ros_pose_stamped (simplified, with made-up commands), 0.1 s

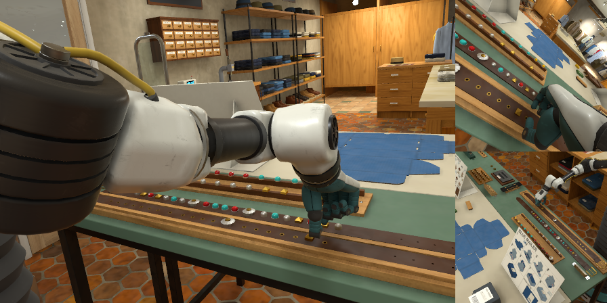R 412 -540 41, 0 0 -100, 100 0 0, 9, tips 17 30 106, 18 65 108, 6 43 74, -10 40 65, -21 39 60. Base. Camera -107 -703 343, 81 53 -27, 52 -85 -10
pose: {position: {x: 0.4119, y: -0.5400, z: 0.0414}, orientation: {x: 0.706, y: 0.708, z: -0.003, w: 0.000}}
gripper: {position: 0.0094}
thumb: {thumb_x: 0.0172, thumb_y: 0.0296, thumb_z: 0.1064}
index: {index_x: 0.0175, index_y: 0.0646, index_z: 0.1076}
middle: {middle_x: 0.0062, middle_y: 0.0435, middle_z: 0.0736}
ring: {ring_x: -0.0096, ring_y: 0.0399, ring_z: 0.0654}
little: {little_x: -0.0212, little_y: 0.0393, little_z: 0.0598}
base: {forward: 0.0000, left: 0.0000, turn_left: 0.000}

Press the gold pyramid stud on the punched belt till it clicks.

pose: {position: {x: 0.4121, y: -0.5408, z: 0.0419}, orientation: {x: 0.706, y: 0.708, z: -0.002, w: 0.000}}
thumb: {thumb_x: 0.0171, thumb_y: 0.0297, thumb_z: 0.1064}
index: {index_x: 0.0175, index_y: 0.0644, index_z: 0.1074}
middle: {middle_x: 0.0061, middle_y: 0.0438, middle_z: 0.0733}
ring: {ring_x: -0.0096, ring_y: 0.0399, ring_z: 0.0650}
little: {little_x: -0.0212, little_y: 0.0396, little_z: 0.0590}
base: {forward: 0.0000, left: 0.0001, turn_left: 0.000}
